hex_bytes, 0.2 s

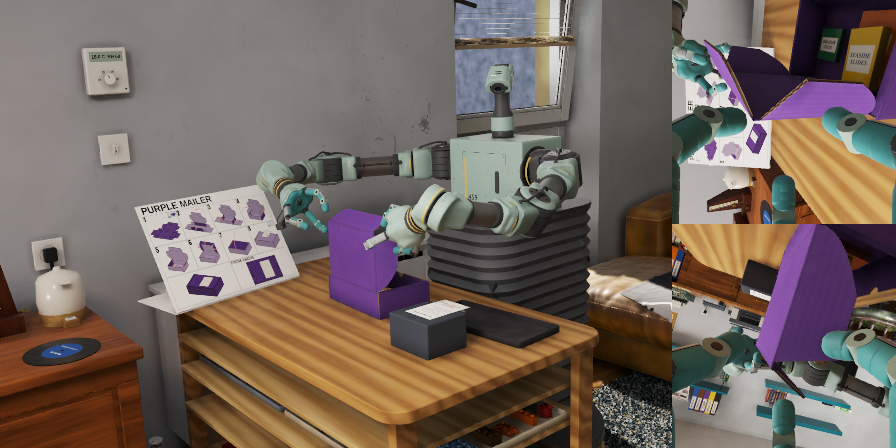R -68 364 1846, 54 42 -73, 84 -17 52, 60, tips 0 -38 146, 33 19 146, -33 19 146. L 90 364 1589, -40 42 81, 73 69 0, 60, tips 0 38 147, 32 -19 147, -33 -19 147. Base. Camera 1312, -1 20 98, 100 6 0

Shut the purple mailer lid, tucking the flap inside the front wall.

7F77F38057F87EB8229418008008008008008008008008007F67F480680680F7DD939800800800800800800800800800800800800
